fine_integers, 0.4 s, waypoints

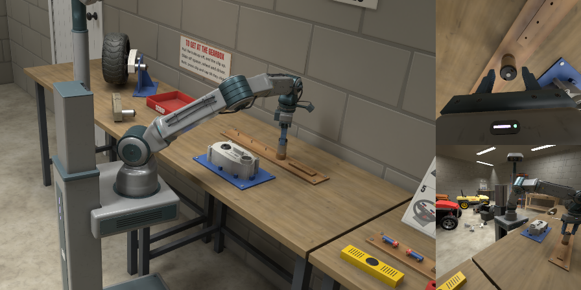R 652 -32 95, 0 0 -100, -63 -78 0, 56. Base. Camera -498 -1463 888, 47 78 -42, 87 -48 7
65154,-3231,9495,-29602,10479,15,5612,0,0,0

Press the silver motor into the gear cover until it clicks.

65181,-3230,7762,-29599,10478,1,5612,15,-2,2
